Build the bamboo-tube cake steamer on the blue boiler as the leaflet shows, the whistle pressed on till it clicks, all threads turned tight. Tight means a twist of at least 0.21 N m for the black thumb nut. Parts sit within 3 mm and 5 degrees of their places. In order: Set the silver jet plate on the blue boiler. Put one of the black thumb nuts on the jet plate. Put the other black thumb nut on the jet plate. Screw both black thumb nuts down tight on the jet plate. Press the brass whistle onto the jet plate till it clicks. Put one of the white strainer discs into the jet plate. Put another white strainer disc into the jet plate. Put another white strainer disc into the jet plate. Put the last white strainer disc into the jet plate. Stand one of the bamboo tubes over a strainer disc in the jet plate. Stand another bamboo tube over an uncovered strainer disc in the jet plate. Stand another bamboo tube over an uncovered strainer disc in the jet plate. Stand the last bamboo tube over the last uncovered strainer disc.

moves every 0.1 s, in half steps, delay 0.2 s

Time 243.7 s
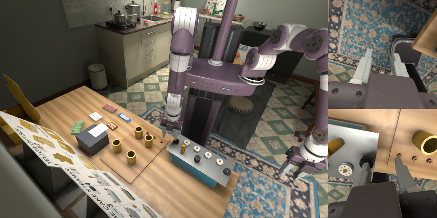C540 R516660388501600500404501527052e521537407 L631647333500600500408500539038e627538378

R414514520
R446510515500500504500
R476506508
R495504503501500502503
hold
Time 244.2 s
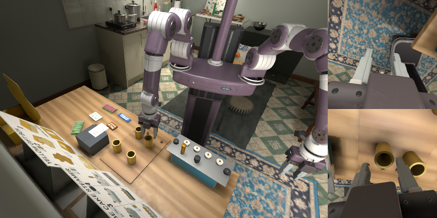C540 R493664392501600500404501526052e502541411 L631647333500600500408500539038e627538378

hold
hold
hold
R498520501
R497540502
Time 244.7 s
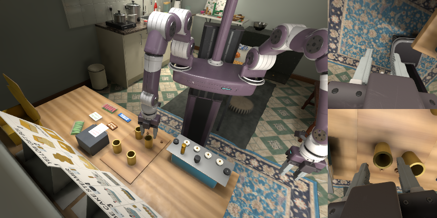C540 R493664392500600500404500526055e502541411 L631647333500600500408500539038e627538378

R498548501
R498546501
R499532503
R501514502498500501477
R501504502
